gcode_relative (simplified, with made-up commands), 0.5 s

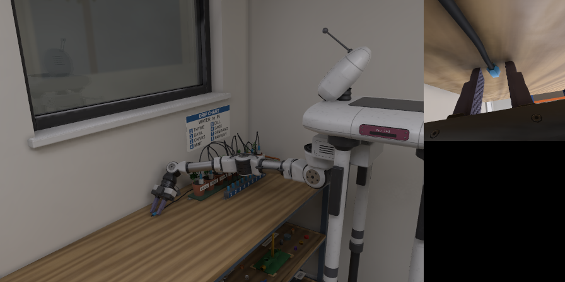R 911 282 876, -8 70 -71, -99 -13 -1, 29. Base. Camera -247 1280 1660, 60 -75 -28, -78 -62 -3

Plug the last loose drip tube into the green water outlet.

G91 G1 X0.0 Y-0.2 Z2.5 A0.1 B0.0 C0.0 S0.0
